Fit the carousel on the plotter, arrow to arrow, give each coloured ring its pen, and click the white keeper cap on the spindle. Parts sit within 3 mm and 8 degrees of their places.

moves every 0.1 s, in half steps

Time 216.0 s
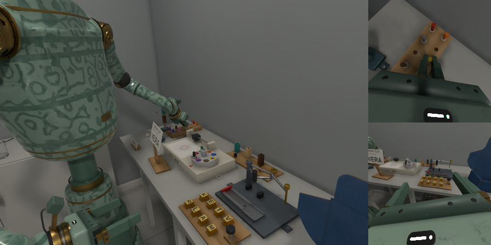C520 R459593356577507563562474426110e356552341 L494622566538577551580500441010e413542544

L501412492
L506400477500502500500
L513408452500504500500
L520428427500508500500
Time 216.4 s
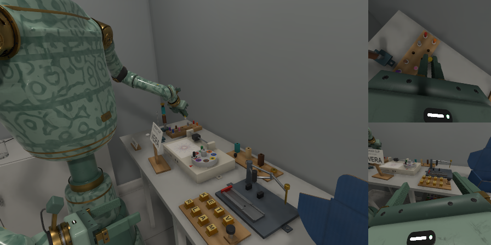C520 R459593356577507563562474426110e356552341 L496603559539577550579500439010e409534550

L524450407500516500500
L527472395500522500500e516530476
L528488390500522500500
L528496388500522500500
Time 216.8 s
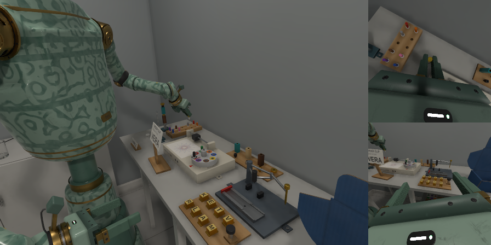C520 R459593356577507563562474426110e356552341 L501597536546577544569500428010e412540546

L528498388500524500500
L528500388500524500500
L528500386498524500500
L526500389498524500500
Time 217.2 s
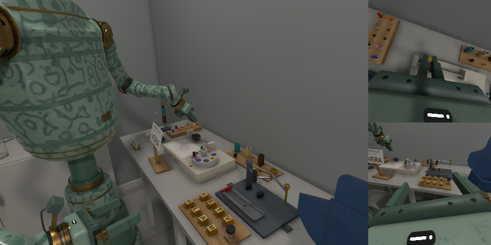C520 R459593355577507563562474426110e356552341 L507597512552577536556500417010e419548536

L526502389500524500500
L526500389500524498500
L526500389498524500500
L526500389498522500500
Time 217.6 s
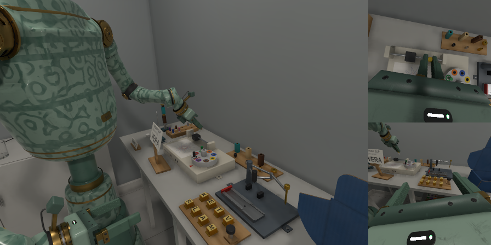C520 R459593355577507563562474426110e356552341 L513597488558577526541501409010e426554525

L526500389498522500500
L526500389500524500500
L526500389500524500500
L524504389498522498500
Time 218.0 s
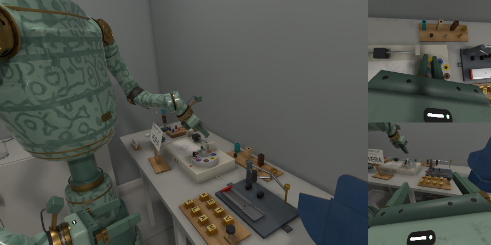C520 R459593355577507563562474426110e356552341 L519598464561577516525501403010e436558511

L525512393498522498500
L519524415498518500500
L511540451
L504540479
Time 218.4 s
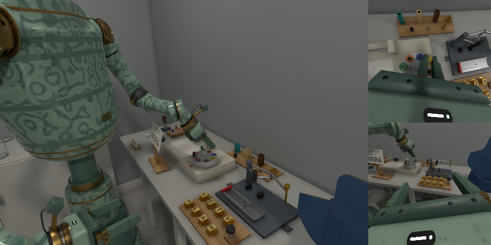C520 R459593355577507563562474426110e356552341 L522604449563577510515500401010e442558501

L500528496
L498514502
L498506502
hold
